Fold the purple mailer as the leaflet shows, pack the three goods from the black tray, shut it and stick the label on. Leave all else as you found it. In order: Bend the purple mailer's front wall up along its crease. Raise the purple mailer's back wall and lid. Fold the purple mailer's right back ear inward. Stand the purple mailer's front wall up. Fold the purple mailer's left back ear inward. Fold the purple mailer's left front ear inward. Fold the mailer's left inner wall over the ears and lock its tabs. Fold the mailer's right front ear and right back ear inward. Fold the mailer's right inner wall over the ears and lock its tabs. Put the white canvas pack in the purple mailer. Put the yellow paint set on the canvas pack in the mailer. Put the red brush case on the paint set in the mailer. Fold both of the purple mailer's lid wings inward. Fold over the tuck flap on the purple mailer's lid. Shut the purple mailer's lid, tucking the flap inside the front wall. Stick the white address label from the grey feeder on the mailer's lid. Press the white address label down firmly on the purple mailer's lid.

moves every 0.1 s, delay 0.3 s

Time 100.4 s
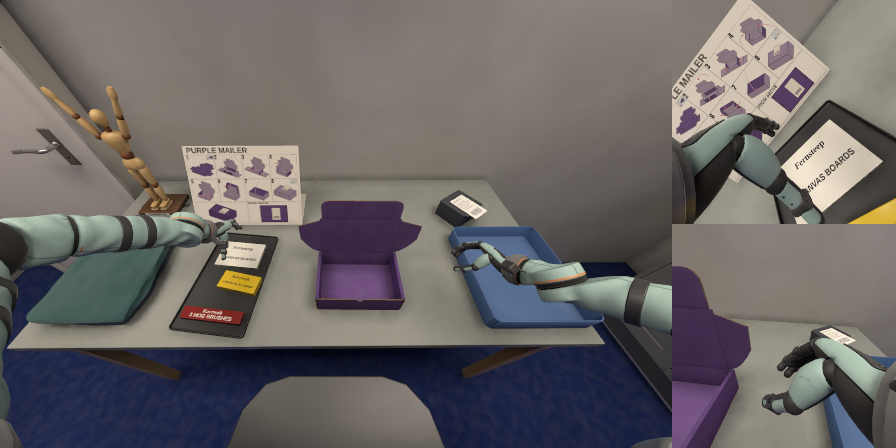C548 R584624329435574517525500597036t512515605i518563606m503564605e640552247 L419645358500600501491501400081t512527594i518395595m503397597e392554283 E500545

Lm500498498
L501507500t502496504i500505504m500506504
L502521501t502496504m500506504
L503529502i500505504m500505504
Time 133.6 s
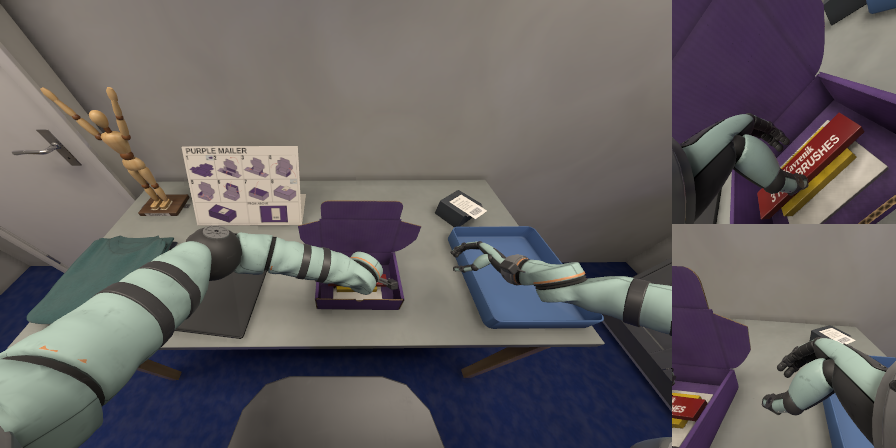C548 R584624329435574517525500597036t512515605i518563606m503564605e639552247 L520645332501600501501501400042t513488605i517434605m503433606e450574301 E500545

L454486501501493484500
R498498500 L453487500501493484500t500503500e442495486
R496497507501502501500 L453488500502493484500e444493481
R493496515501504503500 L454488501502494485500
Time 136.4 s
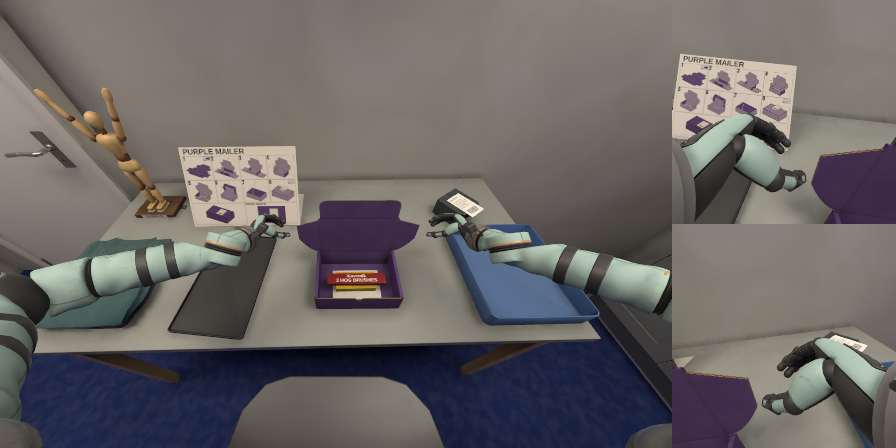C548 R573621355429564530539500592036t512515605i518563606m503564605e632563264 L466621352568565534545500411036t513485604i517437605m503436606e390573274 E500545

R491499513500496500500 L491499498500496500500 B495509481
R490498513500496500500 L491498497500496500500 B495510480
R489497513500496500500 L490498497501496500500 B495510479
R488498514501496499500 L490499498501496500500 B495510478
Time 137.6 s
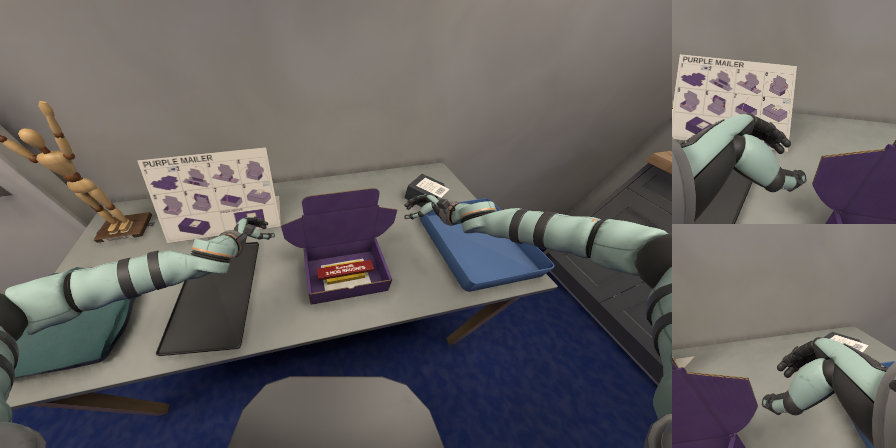C548 R559621374425564516522500598036t512515605i518563606m503564605e617558287 L454621351561565546561500420036t513485604i517437605m503436606e386574267 E500545

R492499507 L495498498500498500500 B497506486
R494499506500498500500 L496498498500498500500 B497506489
R496498504 L497499498500498500500 B498505492
R497498502501499500500 L497499498 B499503494
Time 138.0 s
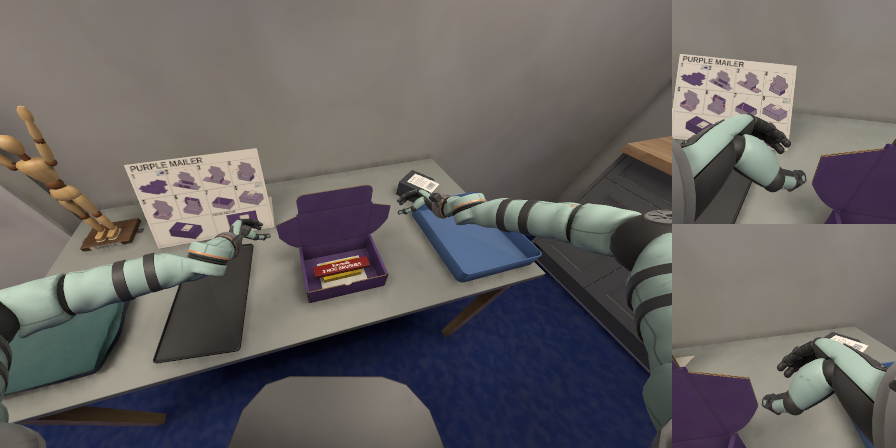C548 R555621378425564513517500599036t512515605i518563606m503564605e612556292 L452621350559565549564500423036t513485604i517437605m503436606e385573266 E500545

B499501496
R500499500
hold
L501498498
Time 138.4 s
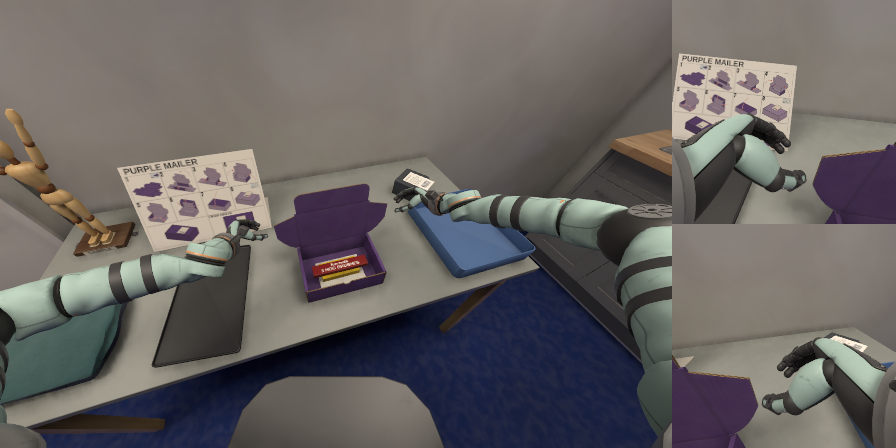C548 R553621379424564512515500599036t512515605i518563606m503564605e610556293 L450621350558565550566499425036t513485604i517437605m503436606e385574265 E500545

hold
hold
hold
Le502514493
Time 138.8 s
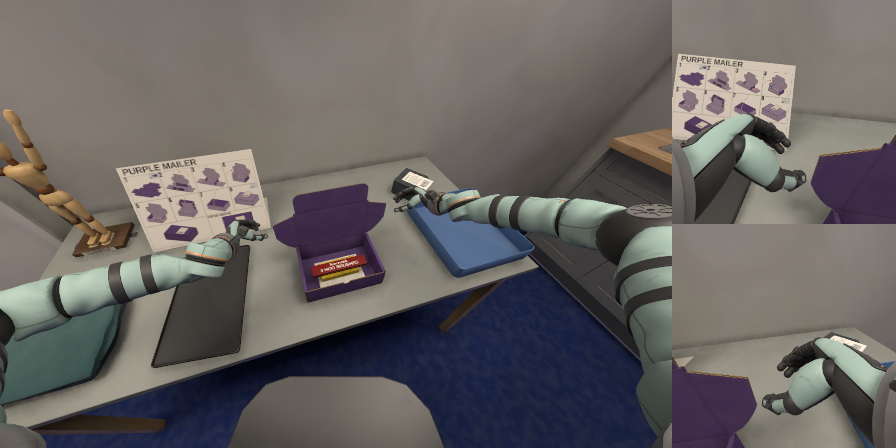C548 R553621379424564512515500599036t512515605i518563606m503564605e609556293 L450621350558565550566500425036t513485604i517437605m503436606e385574265 E500545

Le505529485
Le508535482
Le512537481
Le517539480
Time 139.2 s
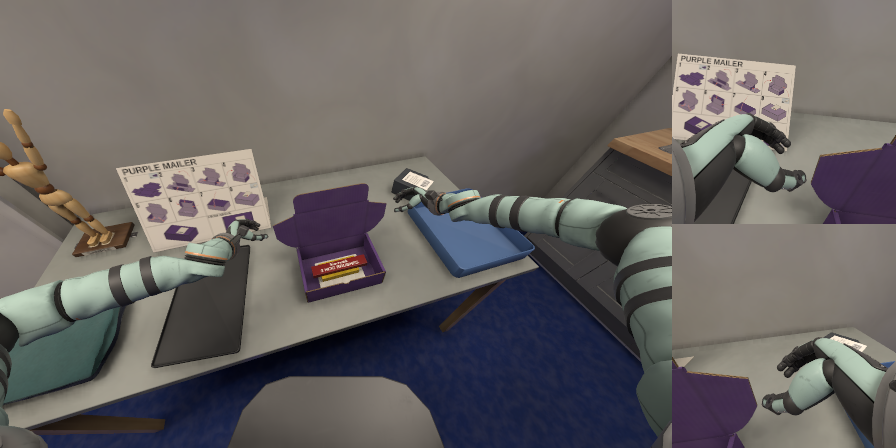C548 R553621379424564512515500599036t512515605i518563606m503564605e609556293 L450620349558565550566499424036t513485604i517437605m503436606e386580262 E500545

Le522539480
Le526538481
Le520526487
hold
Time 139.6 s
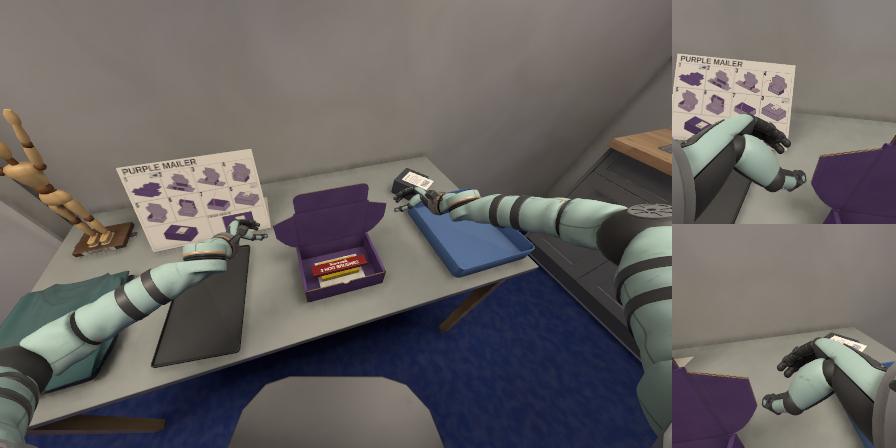C548 R553621379424564512515500599036t512515605i518563606m503564605e609556293 L450621350558565549565499424036t513485604i517437605m503436606e392596253 E500545

hold
R498499499t500502500i500499500 L501499499i500501500m500501500
R491501497t500506500i500494500m500495501 L509501501t500495500i500505500m500506500
R483502494 L517503503i500505500
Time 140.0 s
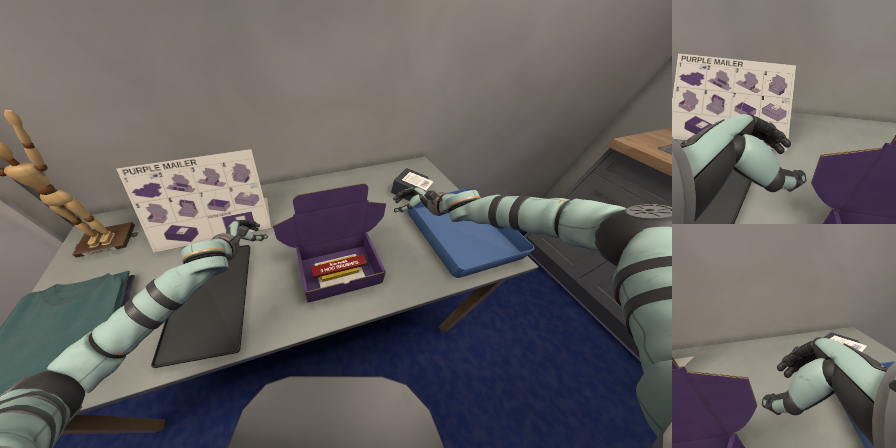C548 R553621380424564512515500599036t512515605i518563606m503564605e609557294 L450621350558565550566500425036t513485604i517437605m503436606e397603250 E500545

R480503493t500505500i500495500m500495500 L520503504501499500500i500505500m500505500
R479503494500499500500t500503499i500497499m500498499 L521503504i500501500m500501500
R479504494t501508498i500494499m500497499 L521503504t500496499i500503499m500502499
R481504494t500501500i500499500m500498500 L519504504t500499500i500501500m500501500
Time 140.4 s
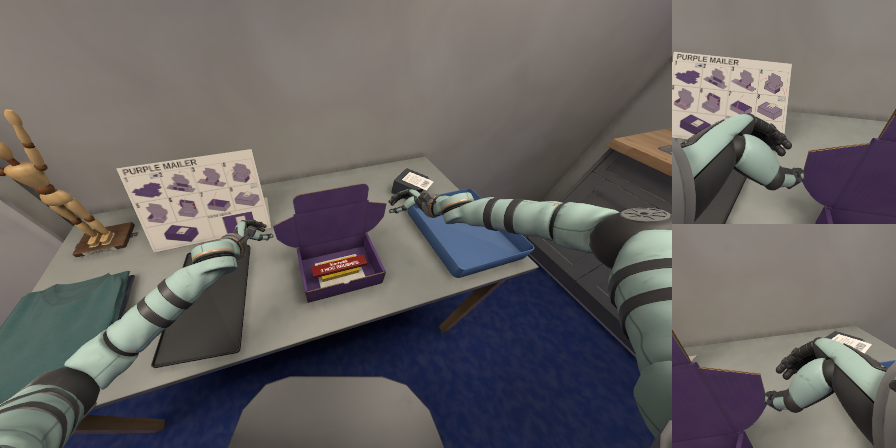C548 R547622378424564512515500599025t513521605i518558606m503559606e608559294 L456622351558564550566500425026t513481604i517442605m503442606e403606252 E500545

R488501496i500501500 L511502502t500498500i500502500m500502500
Lt500493499i500505499m500503499
Rt500498500 Lt500499500i501500500m500499500
Rt500502500i500498500m500497500 Lt500499500i500501500m500502500
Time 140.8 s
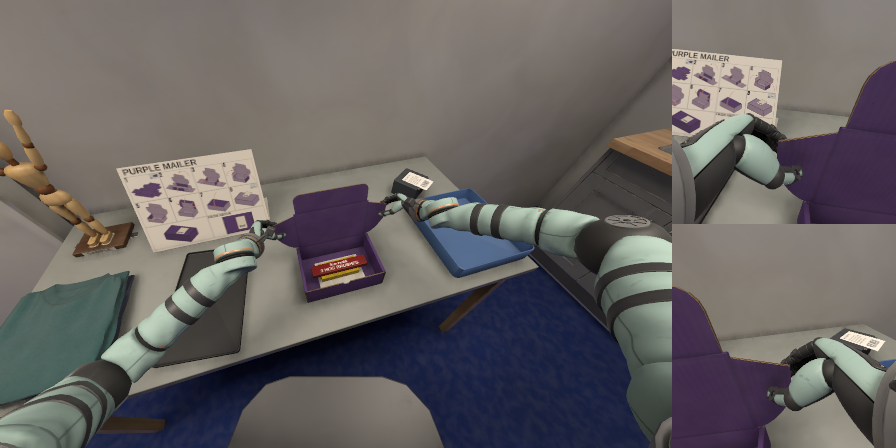C548 R539624376424564511514500599020t513524604i518555605m503557605e606563294 L464624353557564551566500425023t513479604i517444605m503444605e409609255 E500545

Rt500505500i500496500m500495500 Lt500498501i500503501m500504501
Rm500495500
Rt500505500i500496500m500495500 Lt500496500i500505500m500505500
Rt500505500i500496500m500495500 Lt500495500i500506500m500506500
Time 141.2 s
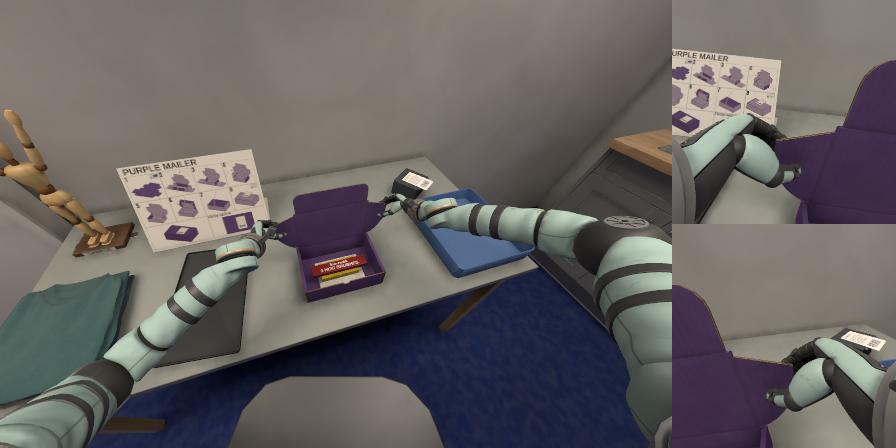C548 R539624376424564511514500599015t513526605i518554605m503553605e606563294 L464624353557564551566500425016t513475604i518447606m503447606e409609255 E500545

Rt500505500i500496500m500495500 Lt499495500i500506500m500506500
Rt500505500i500496500m500494500 Lt499496500i500506500m500506500
Rt500500499i500496500m500498500 Lt500495500i500506499m500502499
Rt500499499i500496500m500500499 Lt500497499i500503499m500502499
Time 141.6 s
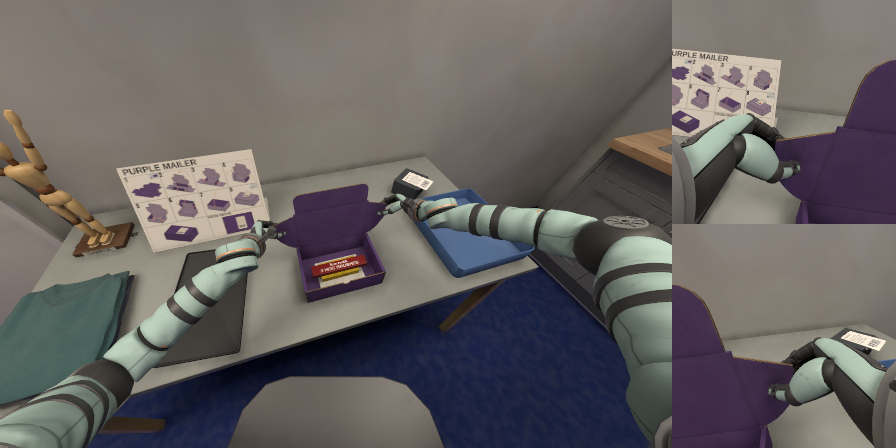C548 R539624376424564511514500599006t513530605i518550605m503549606e606563294 L464624353557564551566500425006t513471605i518453606m503452606e409609255 E500545

Ri500495500 Lt501491496i500505497m500504497
Ri500495500 Lt502485494i499508496m500507497
Rt501505499i500498499m500497499 Lt502484494i499508496m500507497
Rt501511497i499495497m501494498 L500498499
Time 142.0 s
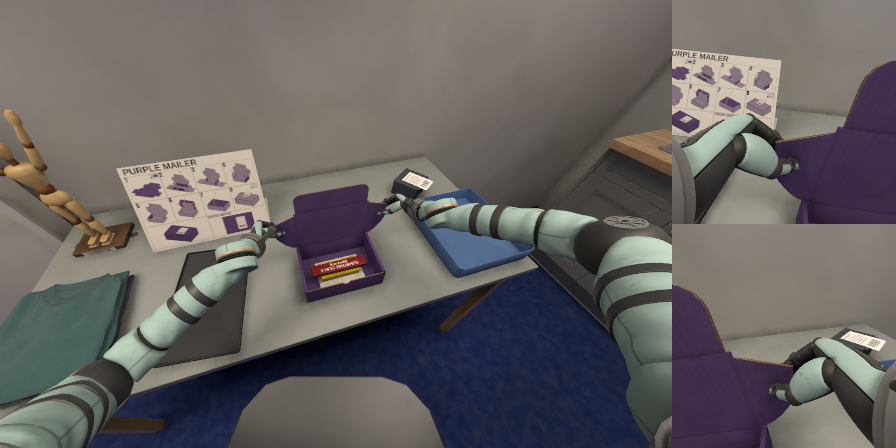C548 R539624376424564511514500599004t513530604i518545605m503548605e606563294 L464624353557564551566500425001t513469604i518457605m503453606e409609255 E500545

Rt502516494i499493495m501493497
Li499508497
Rt502514495 Lm501507496
hold
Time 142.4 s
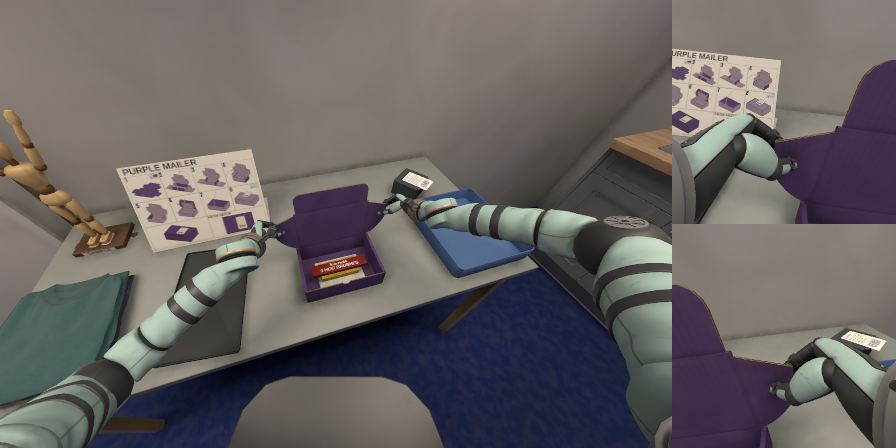C548 R539624376424564511514500599000t513532603i517543604m504546605e606563294 L464624353557564551566500425000t512467604i517457604m503454606e409609255 E500545

hold
Rt502513495m500494497
hold
R500498498500501500500 L500499498500499500500
R500499494500506500500 L502499494500493500500
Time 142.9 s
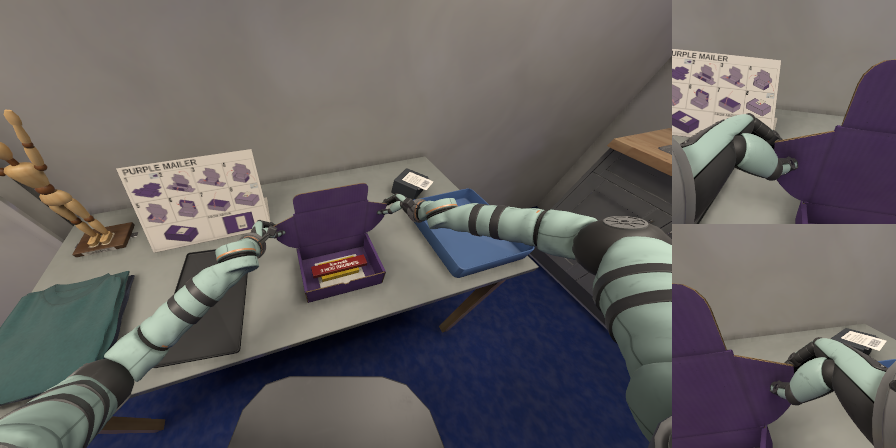C548 R539624376424564511514500599000t513533604i517543604m504546605e606563294 L464624353557564551566500425000t512467604i517457605m503454605e409609255 E500545

R501499489500512500500 L504499491500488500500e521514494
R501498486500514500500 L506499489500486500500e526516494
R499499487500514500500 L508499489500485500500e531516493
R497499487500514500500 L509499490500485500500
R495498487500514500500i500493497m500491496 L510499490500486500500
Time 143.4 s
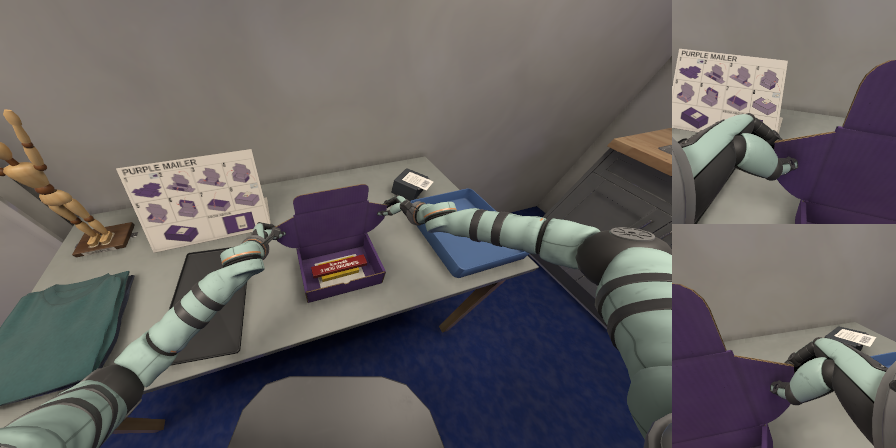C548 R539624373426565520526500597000t512533603i517543604m504547605e610570288 L465624351551564557575500434000t512467604i517457605m503453605e417615252 E500545

R493498486500514501500e496518493 L511499491500487500500
R491499486500513501500t505510496e494518495 L513498492500487500500t504488495i500509496m501509496
R489499487500511501500e490523494 L514499493500488499500
R488499488500510500500e487528492 L514499494501489499500i500512495
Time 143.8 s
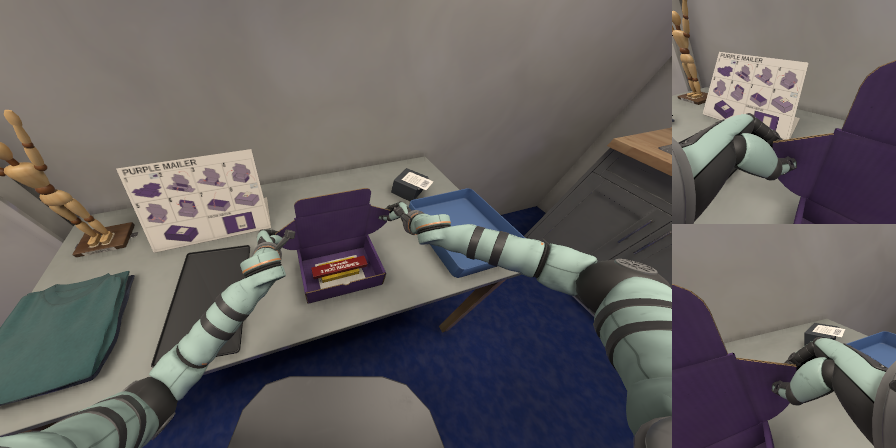C548 R540624369433565536547500588000t510535603i518544604m504548606e611579284 L467624347537564567587500452000t511466604i516457605m503452606e431620249 E500545

R487499489500510500500e483529491 L514499496501490500500
R486499490501509500500e480529491 L514499497500491500500m500504498
R485499490501508500500e479526492 L514499498500491500500e524498505
R486499491500508501500t503511496i498490496m500495497e480522494 L513499498500492500500i500511495m500502499e519497507
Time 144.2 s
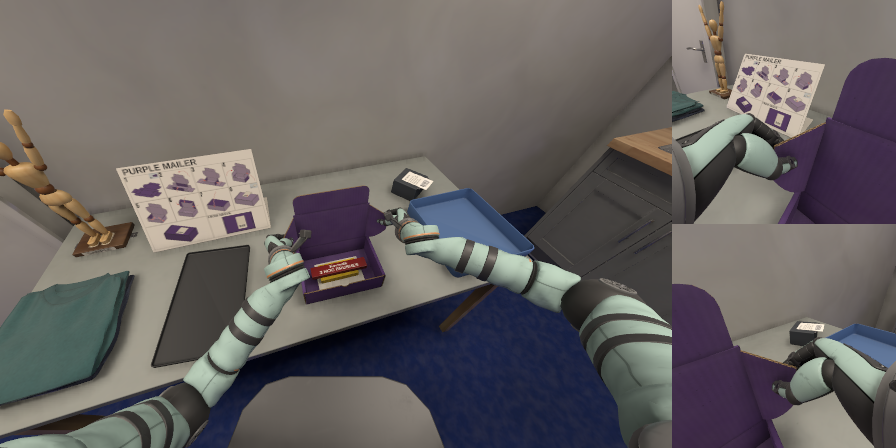C548 R537624364440565547561500579000t512535603i518545605m503546605e606589280 L472624345524564573595500468000t513466604i517456605m504456604e444622249 E500545

R490499494e486513497 L509499499
R494499497500501500500e494504500
Ri500489495m501498499 Lt499487495m500501500
hold
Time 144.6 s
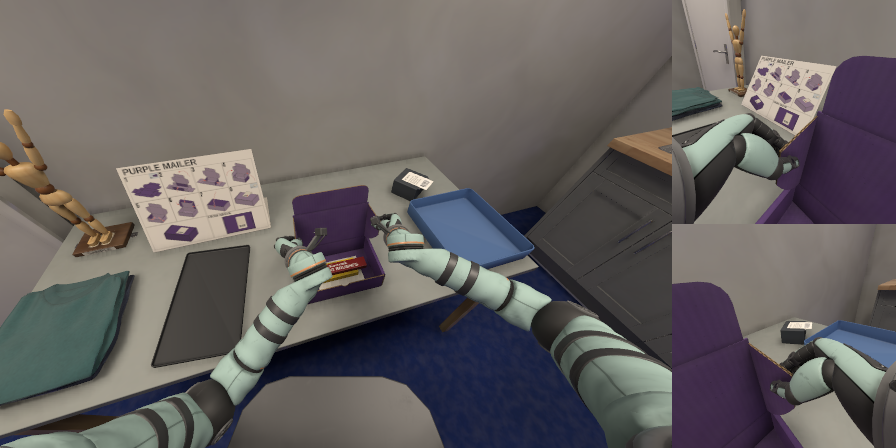C548 R533624361446564554571500570000t513533603i517546605m503543604e599598277 L477624345514564575598501481000t515467604i517454606m503457604e452621251 E500545

Rt501510497i500491497 Lt499490497i499509497
Rt500503499i500497499m500499500 Lt500497499i500503499m500501500
Rt500499500i499501500m499500500 Lt500501500i500499500m500500499
Ri499501500m499501500 Lt500502500m500499500
Rt500498500i499502500m499502500 Lt500502500i500499500m500498500
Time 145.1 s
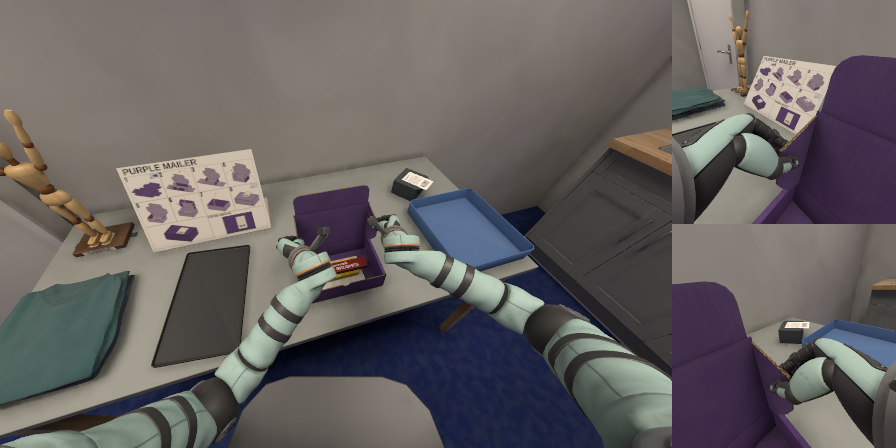C548 R533624361447564555572500570000t514533604i517546605m504543604e599599277 L477624345514564575598501481000t515467604i517454606m503457605e452621251 E500545

Rt500498500i500502500m500503500 Lt500503500i500498500m500497500
Rt500494500i500505500m500508500 Lt500506500i500494499m500492500
Rt500493500i501508499m500511500 Lt499508500i500490499m500490500
Rt500493500i501508499m500512500 Lt498506500i500491498
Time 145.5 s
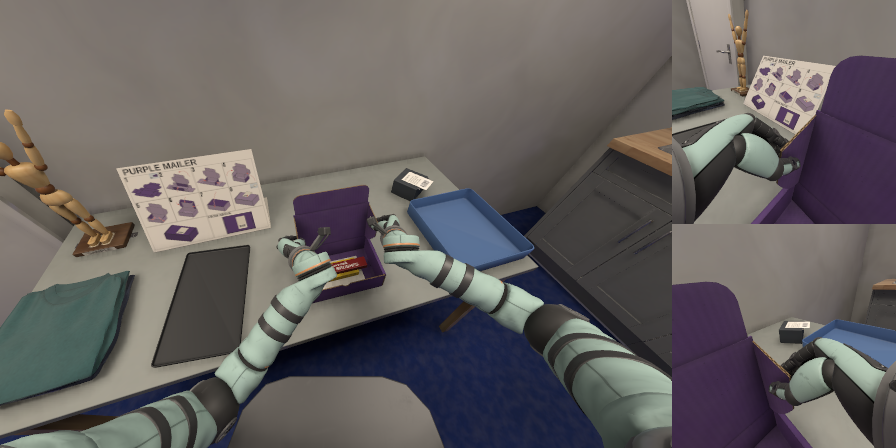C548 R532624361446564555571500570005t513531604i516549605m503546604e599599277 L477624345515564575598501480004t515470604i518451606m503454605e452621251 E500545

Ri502506500m501509501 Lt498504500i500494499m500494501
Rt499497501i502503500 Lm501496500
Rm501499501 Li500502501m501498501
Ri501498500m500497501
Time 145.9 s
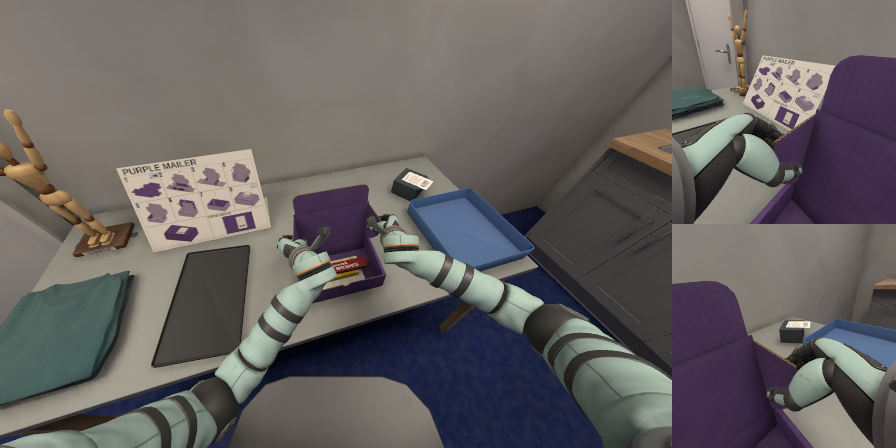C548 R532624361446564554571500570023t513523604i517559605m503559604e599599277 L478624345515564575598501480022t513477604i518441604m503444605e452621251 E500545

Rm500496500 Li500504500
R501498498500499500500i500496500m500496500 L499498497i500504500m500501500
R507495491500495500500e512499491 L496495489500506500500i500505500m500502500
R515493485500491500500i499496500m500497500e524497483 L491493480500512500500
